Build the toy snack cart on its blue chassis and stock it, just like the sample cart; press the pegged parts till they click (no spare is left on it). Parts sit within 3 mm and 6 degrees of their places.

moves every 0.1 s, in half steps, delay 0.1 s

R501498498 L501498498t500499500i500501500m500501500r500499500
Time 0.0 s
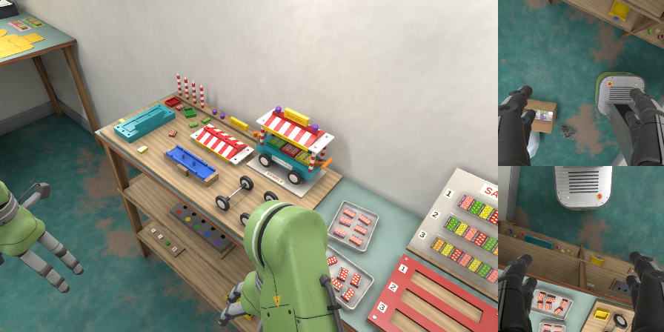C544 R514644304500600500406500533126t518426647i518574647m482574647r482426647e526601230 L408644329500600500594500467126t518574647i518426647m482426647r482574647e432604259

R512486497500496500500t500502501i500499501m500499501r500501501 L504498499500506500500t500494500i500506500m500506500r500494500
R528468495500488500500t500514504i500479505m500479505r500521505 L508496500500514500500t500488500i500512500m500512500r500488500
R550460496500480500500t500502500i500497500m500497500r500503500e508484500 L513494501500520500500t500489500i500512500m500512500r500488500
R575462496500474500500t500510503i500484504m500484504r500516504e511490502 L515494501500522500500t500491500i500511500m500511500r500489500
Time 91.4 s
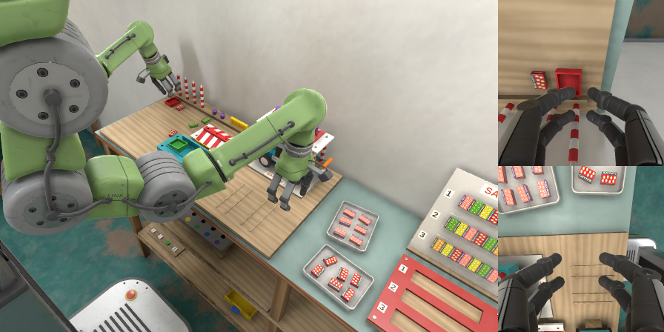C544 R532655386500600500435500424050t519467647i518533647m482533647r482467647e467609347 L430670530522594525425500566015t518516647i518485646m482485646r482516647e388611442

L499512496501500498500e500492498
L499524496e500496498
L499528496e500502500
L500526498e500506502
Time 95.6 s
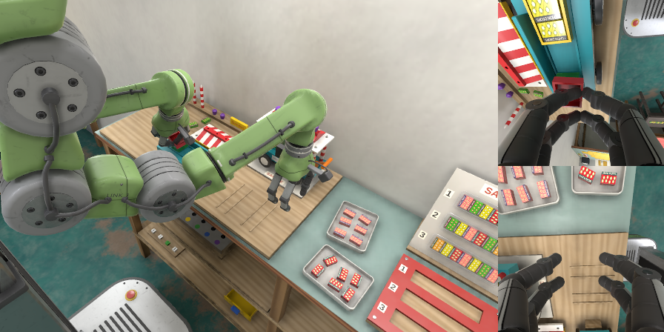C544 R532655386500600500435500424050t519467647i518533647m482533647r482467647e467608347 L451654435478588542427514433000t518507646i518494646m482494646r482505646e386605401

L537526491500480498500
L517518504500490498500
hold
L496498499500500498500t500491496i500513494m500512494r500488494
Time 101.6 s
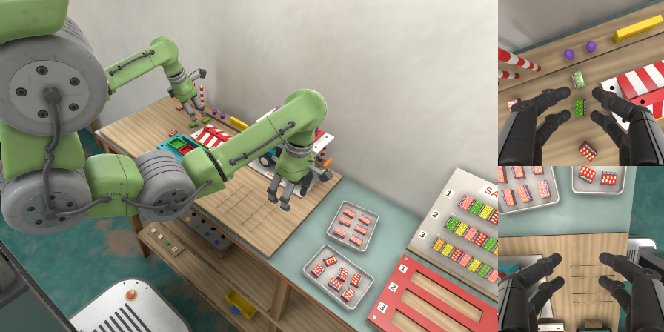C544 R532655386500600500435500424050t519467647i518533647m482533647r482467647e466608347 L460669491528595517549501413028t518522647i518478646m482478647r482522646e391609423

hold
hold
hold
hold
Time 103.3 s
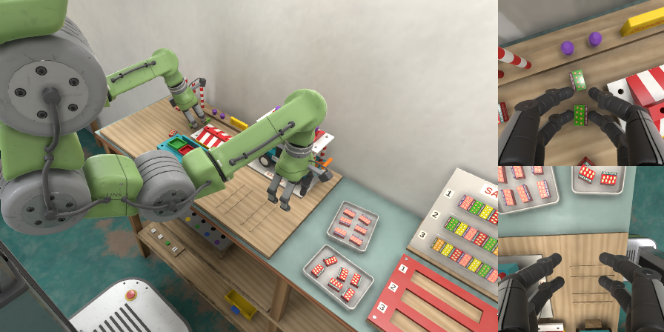C544 R532655386500600500435500424050t519467647i518533647m482533647r482467647e466608347 L461677491530594517550500413019t518517647i518482647m482483647r482518646e391611423

Lt500495500i500505500m500501499r500501500
Lt500495500i500505500
Lt500495500i500505500
Lt500495500i500505500r500499500
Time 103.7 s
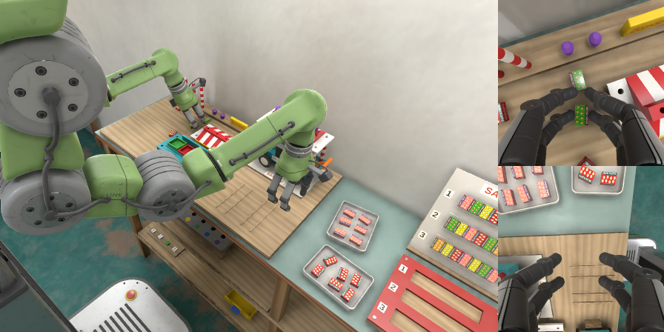C544 R532655386500600500435500424050t519467647i518533647m482533647r482467647e466608347 L461677491530594517550500413006t518510647i518489647m482484647r482519647e391611423

Lt500495500i500505500
Lt500499499i500501499m500502499r500498499
Lt500497498i500506497m500507498r500493498
Lt500498498i500504497m500506498r500494498
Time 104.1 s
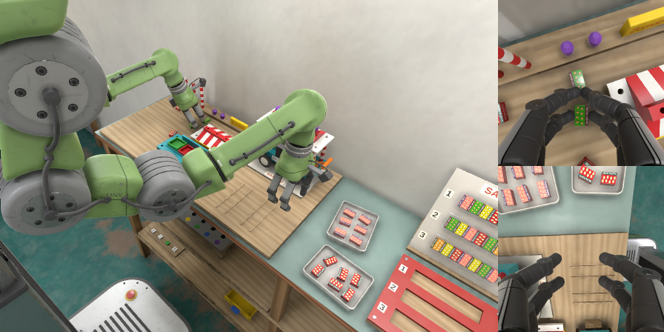C544 R532655386500600500435500424050t519467647i518533647m482533647r482467647e466608347 L461677491530594517550500413000t518506647i518492647m482484647r482519647e391611423

Lt500495497i500508496m500510497r500491497
Lt500498499i500503499m500505499r500495499
Li500503499
hold
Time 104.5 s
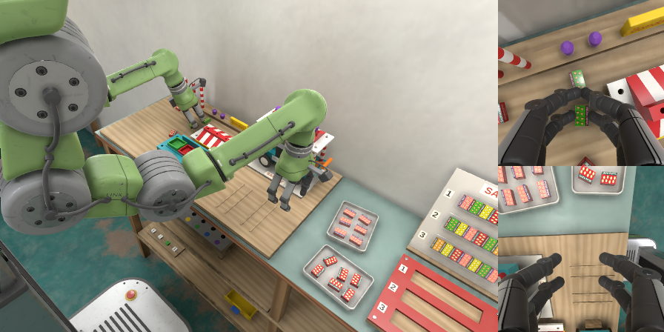C544 R532655386500600500435500424050t519467647i518533647m482533647r482467647e466608347 L461677491530594517550500413000t518506646i518493646m482486646r482518646e391611423

hold
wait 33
L500480498501514506500
L499460494503532512500
L497450488504548516500
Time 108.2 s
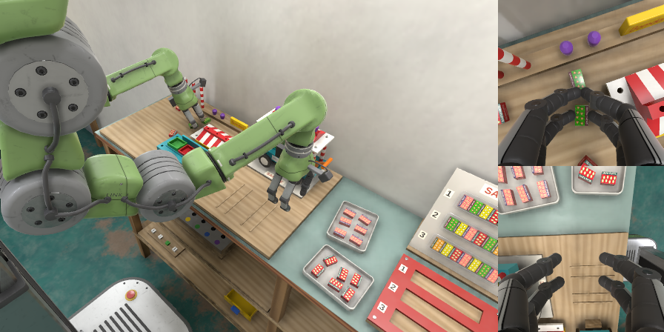C544 R532655386500600500435500424050t519467647i518533647m482533647r482467647e466608347 L460677491529594517549500413000t518506646i518493646m482485647r482518647e392611423

L497450478505560519500
L497452470505566519500
L495458462503568520500
L492464459500568518500
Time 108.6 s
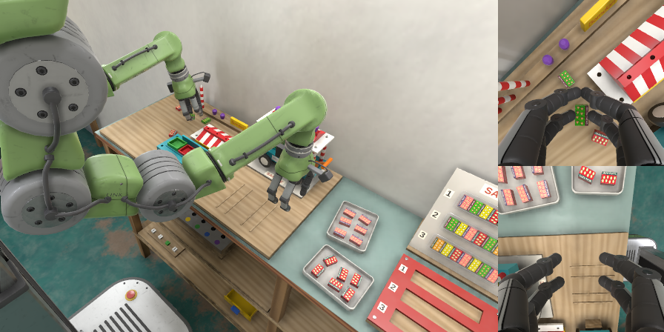C544 R532655386500600500435500424050t519467647i518533647m482533647r482467647e466608347 L460665487522597510506509401000t518506646i518493646m482485647r482518647e394606424

L492468457500568516500
L493472454497568515500
L493476452495568515500
L492478450493568514500
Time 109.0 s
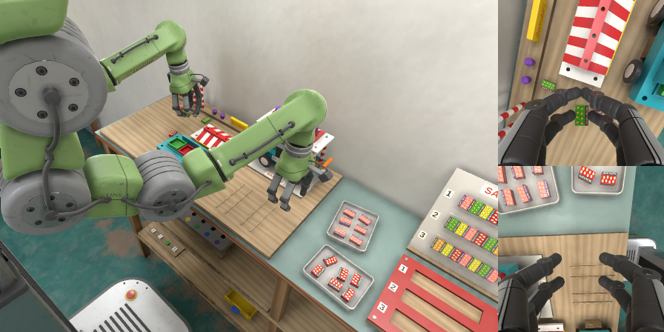C544 R532655386500600500435500424050t519467647i518533647m482533647r482467647e466608347 L458658477512599502455507411000t518506646i518493646m482485647r482518647e395603423

L492482450493568512500
L492484450490568509500
L492486448488568509500
L491488447487570507500
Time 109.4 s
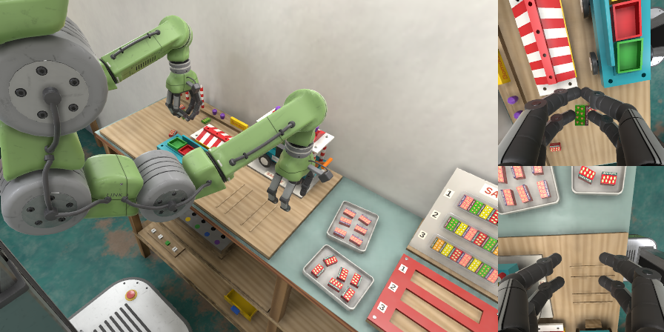C544 R532655386500600500435500424050t519467647i518533647m482533647r482467647e466608347 L457655468503600495421499439000t518506646i518493646m482485647r482518647e396601421

L491490447487568505500
L492492448484568504500
L492494448482566502500
L491498447480566503500e506480492
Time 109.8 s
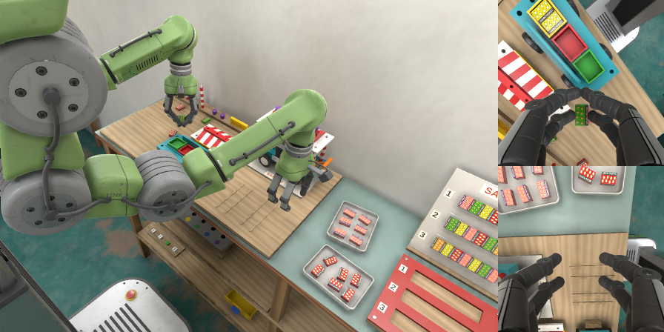C544 R532655386500600500435500424050t519467647i518533647m482533647r482467647e466608347 L454652455492599486401491494000t518506646i518493646m482485647r482518647e397599419

L491502445480566501500
Re500500500 L492508448479564499500e504484491
L491516453479558497500
L495522468483544496500
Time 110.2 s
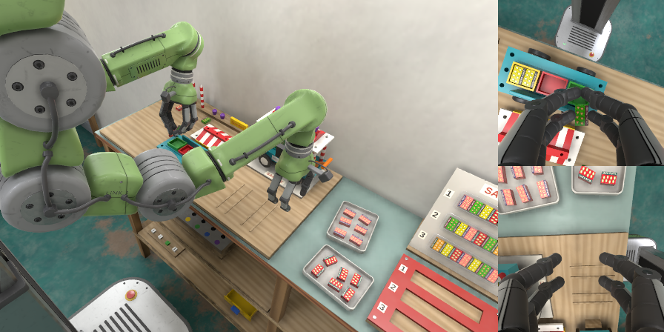C544 R532655386500600500435500424050t519467647i518533647m482533647r482467647e466607347 L453652445484596479408493538000t518506646i518493646m482485647r482518647e398595416

L496526482487530497500
L496516493494516499500
hold
hold
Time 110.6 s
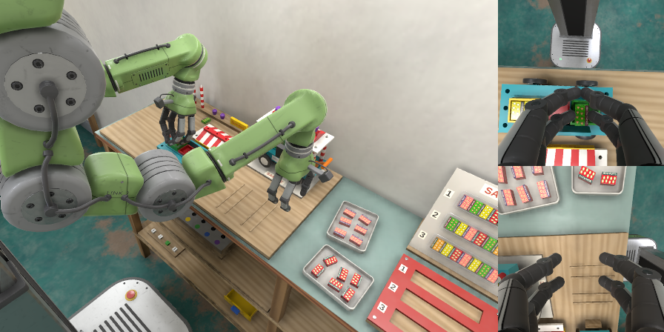C544 R532655386500600500435500424050t519467647i518533647m482533647r482467647e466607347 L451657439477594474424500564000t518506646i518493646m482485647r482518647e399597416

hold
hold
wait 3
L498504499
L498508499501502498500
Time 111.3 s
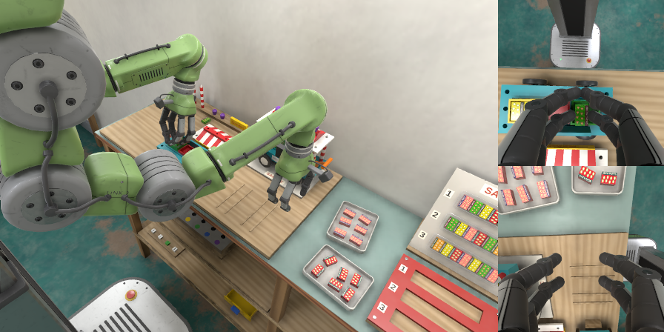C544 R532655386500600500435500424050t519467647i518533647m482533647r482467647e466607347 L451657439477594474423500564000t518506646i518493646m482485647r482518647e399597416

L498508500
L496508499r500495498
L498508499
Lm500503499
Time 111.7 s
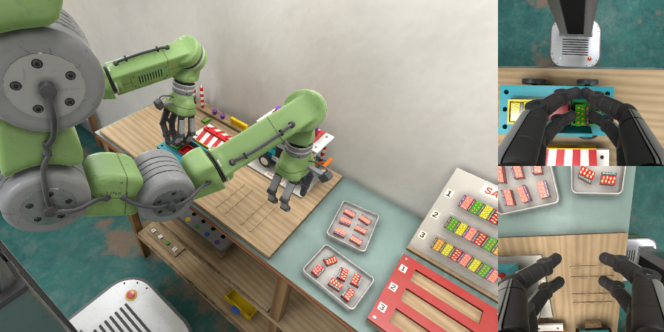C544 R532655386500600500435500424050t519467647i518533647m482533647r482467647e466607347 L452658439479594475424500565000t518506646i518493646m482486646r482518647e399598416

L498508499
L498508499
L498506499t500502500i500500499m500500501r500495499
Lt500509500i500492500m500495502r500498499
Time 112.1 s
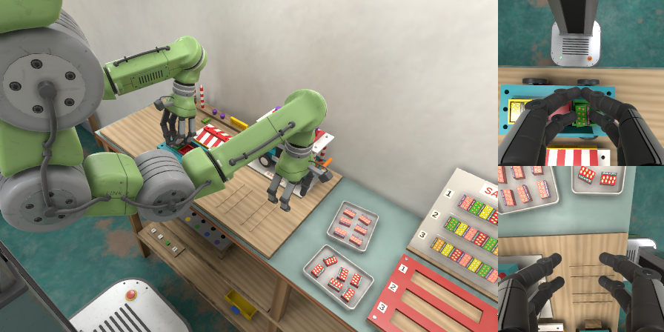C544 R532655386500600500435500424050t519467647i518533647m482533647r482467647e467607347 L452658439479594475424500565000t518506646i518493646m482488644r482520647e399599416

L496506499499500502500t500513501i500488501m500492503r500500499
Li500488501m500491502r500500499
Lm500490503
L497506497m500489503
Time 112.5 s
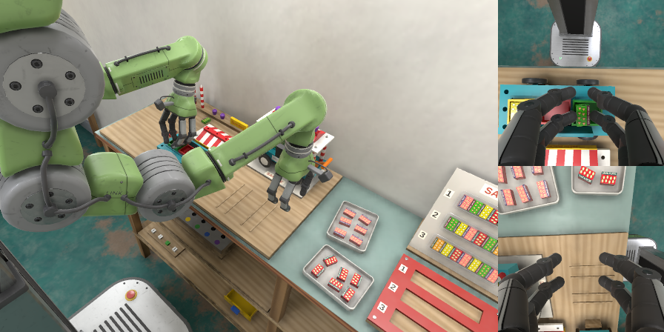C544 R532655386500600500435500424050t519467647i518533647m482533647r482467647e467607347 L452658439478594474424500565018t518518647i518483646m482487644r482521647e399598416

Lt500501500m500488504
Lm500487504r500499500
Lm500487504
Lm500488504
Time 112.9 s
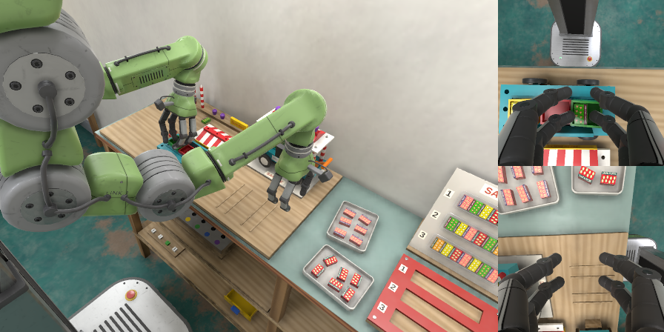C544 R532655386500600500435500424050t519467647i518533647m482533647r482467647e467607347 L452658439479594474424500565024t518520647i518480646m482483644r482520646e399598416

Lm500500501
Lm500505499
L496494501t500502499i500498500m500505498r500502500
L492474510499494502500t500502500
